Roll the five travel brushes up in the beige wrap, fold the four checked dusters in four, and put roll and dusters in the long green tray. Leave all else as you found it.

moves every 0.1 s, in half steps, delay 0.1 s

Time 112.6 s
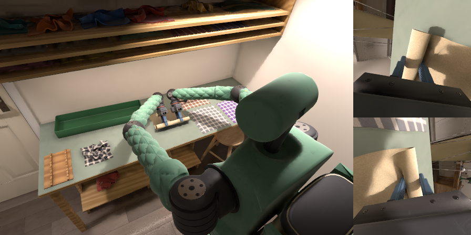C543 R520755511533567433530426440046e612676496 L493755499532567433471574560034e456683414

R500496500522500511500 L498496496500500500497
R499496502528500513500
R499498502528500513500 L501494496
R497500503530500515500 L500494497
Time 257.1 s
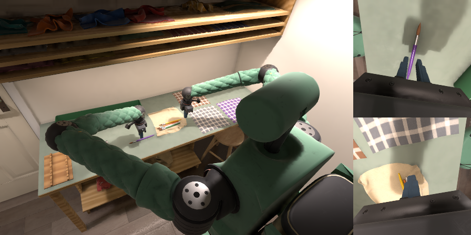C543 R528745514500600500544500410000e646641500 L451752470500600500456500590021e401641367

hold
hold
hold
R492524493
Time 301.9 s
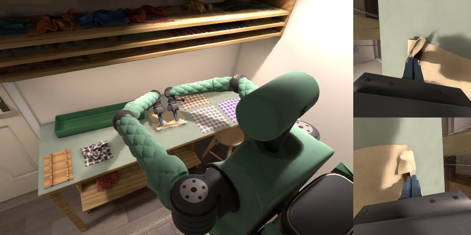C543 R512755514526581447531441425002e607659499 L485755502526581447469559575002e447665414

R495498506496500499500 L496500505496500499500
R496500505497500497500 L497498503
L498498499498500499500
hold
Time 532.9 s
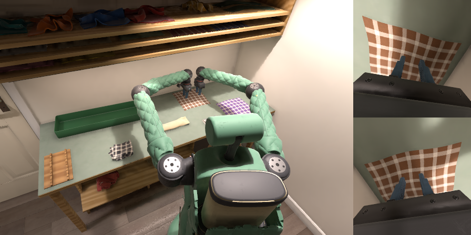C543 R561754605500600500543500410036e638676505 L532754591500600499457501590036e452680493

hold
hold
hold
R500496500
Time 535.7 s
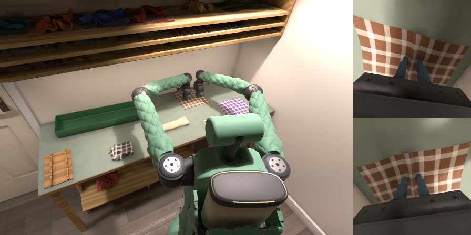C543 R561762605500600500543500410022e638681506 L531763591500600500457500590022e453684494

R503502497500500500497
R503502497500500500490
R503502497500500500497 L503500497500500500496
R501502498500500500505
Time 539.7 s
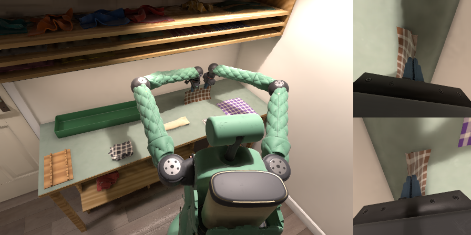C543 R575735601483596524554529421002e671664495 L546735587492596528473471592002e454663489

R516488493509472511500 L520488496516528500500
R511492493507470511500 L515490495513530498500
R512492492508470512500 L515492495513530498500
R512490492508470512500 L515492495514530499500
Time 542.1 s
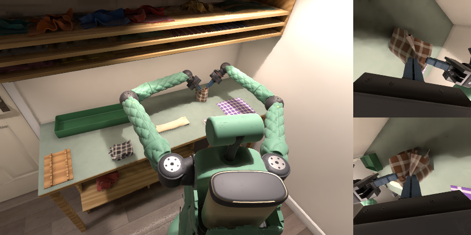C543 R576731594438574474568567528002e675697499 L562731588559574531566433535002e435687485

Re474516512 Le519510511
R501496496 L500496497
hold
hold
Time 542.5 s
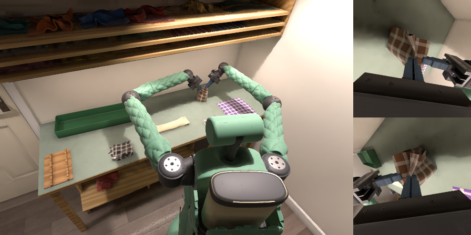C543 R574731593439574471567567531002e672698500 L564731589560574529567433532002e438688487

hold
R498498499 L500496497
L498494496
R500496497
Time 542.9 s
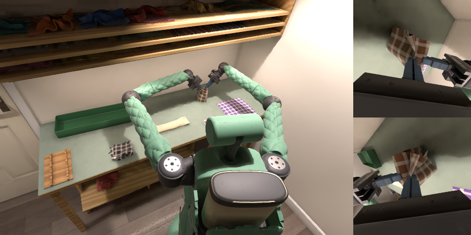C543 R574731593439574471567567531002e672698500 L564731589560574529567433532002e438687487

hold
R500496497
hold
hold
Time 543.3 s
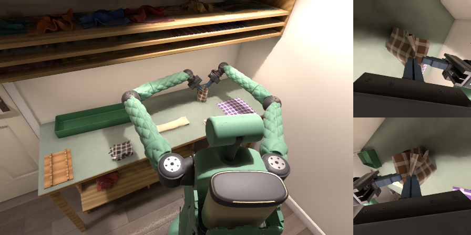C543 R574731593439574471567567531002e672698500 L564730589560574529567433532002e437687487

hold
hold
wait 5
R491500492501498498500 L491502492501500498500
R479506487503498497500 L479508487503500497500
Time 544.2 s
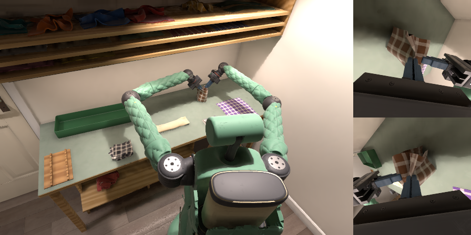C543 R573731593439574471567567531002e672698500 L564731589560574529567433532002e437687487

R470508485503500497500 L470510485
R469508484503500497500 L470512482503502497500
R469510481503500497500e472504511 L470514482501500496500
R469510481502500494500 L470518482501500496500
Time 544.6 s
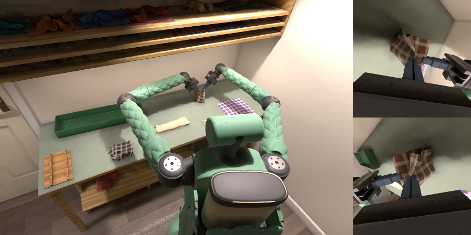C543 R567733590442576472569565533002e671699500 L557734586562572530566431531002e431691483

R469508481504500493500 L467518483
R467510483505500491500 L469520481503500497500
R469510481504500493500 L467522483503500497500
R470510482504500493500 L470522482501502496500e482530487
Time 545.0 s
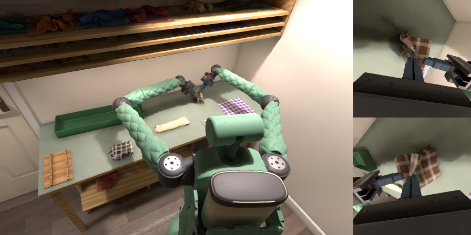C543 R560736587446580474573560534002e669697501 L550739582564570531564429530002e424695478

R472512484504500493500e469498508 L470524482501500496500e482528487
R470512482504500493500 L470526482503500497500e480532486
R470514482505500491500 L472526484504500495500e480532486
R472514484505500491500 L473526485502500494500
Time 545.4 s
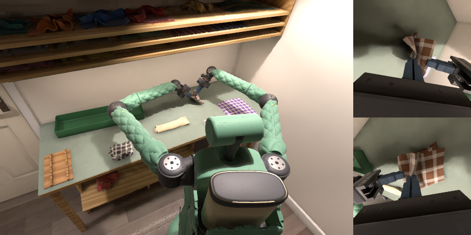C543 R553740583451584477576554536002e666695502 L543745579566568532562427529002e417699473

R478512486504500493500 L475524486501500496500
R478510486504500495500 L476526485503500497500
R478510486504500495500 L479526485504500495500
R478510486502500494500 L480524486
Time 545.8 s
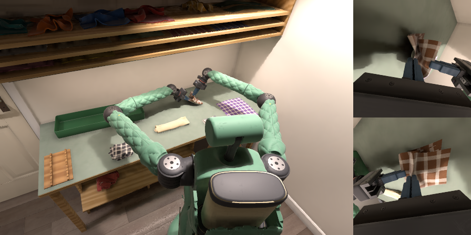C543 R547743581455587479579549537002e663695503 L537751576568565533559424528002e411704468

R479508487504500493500 L479522487501500496500
R484508489504498493500 L482520490502502494500
R485506490e471500507 L485518490
R487504491503500497500e474500506 L487512491501500498500
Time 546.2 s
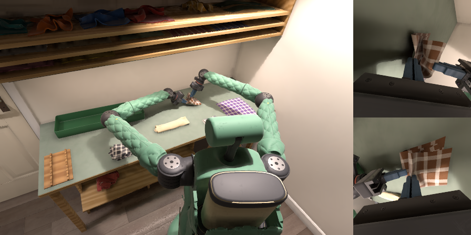C543 R542746579460590481581544539002e659694504 L533757574571562533556422526002e407710464

R489502491 L489508491
R492502491503500497500 L492506491
R497500495
L498498499
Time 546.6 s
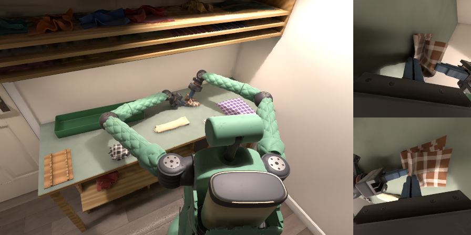C543 R539747577462591482582542539002e657692504 L530759572571562534556421526002e405711462

hold
hold
L503496497
hold
L503496497
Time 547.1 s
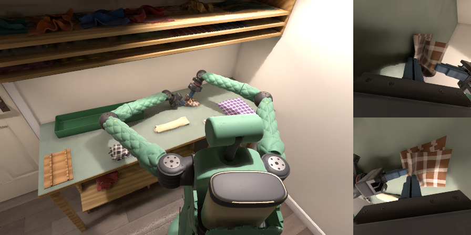C543 R540747577462591482582542539002e657692504 L530759573571562533556421526002e405712461

L504496498
hold
L503496497
hold
hold
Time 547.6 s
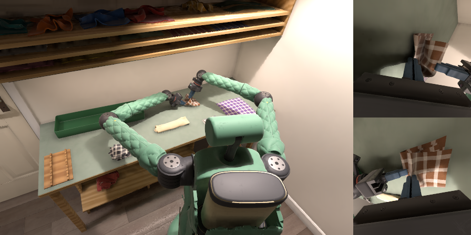C543 R540747577462591482582542539002e657692504 L530759572571562534556421526002e405711461

L501494498500500500515
L500492497500500500510
L500492497
L498490496502500501509
L491486492e500498500
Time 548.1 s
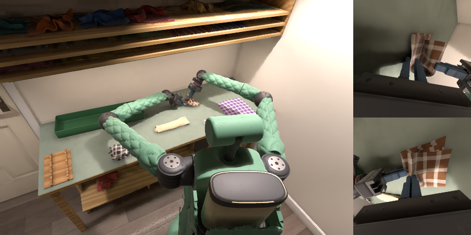C543 R540747577462591482582542539002e657692504 L530759572571562533556421526012e405711461

L484480489497500503504
L475474486
R503496497501500498500 L469470481499500504500
R501500498503500490500 L457466476497500510500
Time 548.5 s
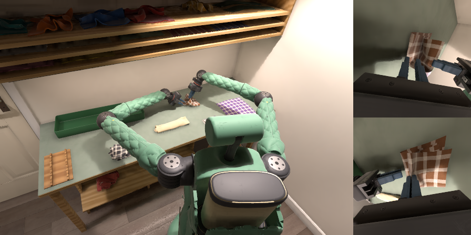C543 R540747577462591482582542539002e657692504 L526755571570563533557422527016e402708459

R498502496510500479500 L450464473494500513505
R492504493514500475500 L439464466493500515500
R488508492513500472500 L429464463491500516503e477468472
R485512490515500470500 L431466464490500518500e481464473
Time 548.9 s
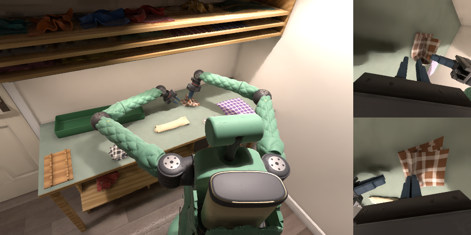C543 R539748577474596488586529541002e653687505 L514748565564570531563429530021e396703452

R487512491516500469500e434474507 L436470467493500518500e488474477
R491512492513500472500e435478505 L447480470493500515500e487488484
R488510492512500476500e438482505 L456484475494500510500e492490488
R491514492511500478500 L463490479495502509500
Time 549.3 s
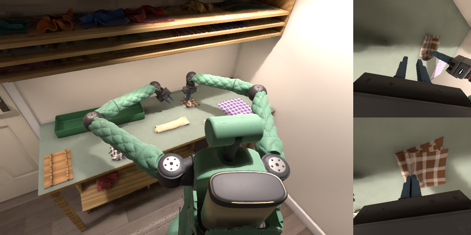C543 R535751575495600498590505543002e643679505 L500742558555579527571439534024e391696444

R491514492511500478500 L466490481497502510503
R491514492511500478500 L466490481497500510500
R494514495511500478500 L470490482495500509505
R492512493511500478500 L473492482495500509500
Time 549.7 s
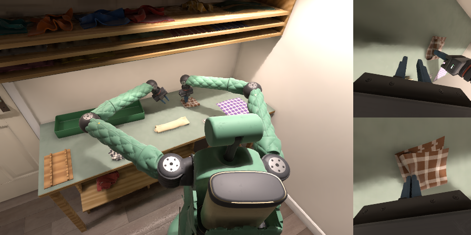C543 R533755574512599505590487542002e633675505 L491741554550583524575445535027e388694439

R494512495511500478500 L476494485495500509500
R497510495511500478500e436496498 L479494487495500509500
R498508496510500479500 L482492490496500507500
R500500497508500488500 L491494492498500506500
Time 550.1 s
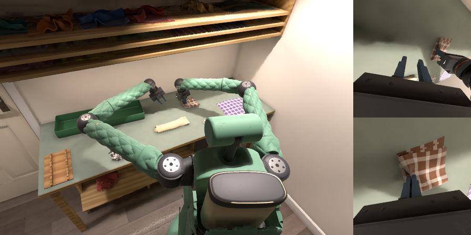C543 R531759573528595513586469541002e623672505 L485740551544587521579451537029e387693437

L498496496
hold
R503498500500500500500
hold
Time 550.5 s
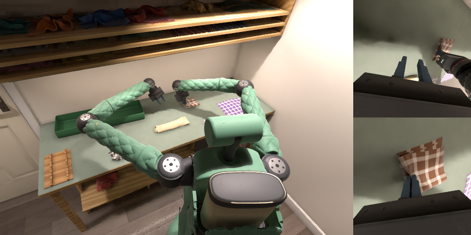C543 R531759573534593516584463540002e620671505 L484740550542588520580453538029e387693437

hold
hold
R503496497 L501496498
hold
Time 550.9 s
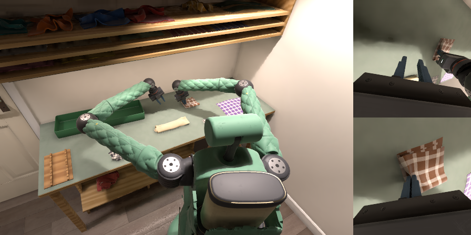C543 R531759573534593516584463540002e619671505 L484740550542588520580453538029e387693437

L501498498
hold
L501496498
R501496498500500500514 L500492497499500504503
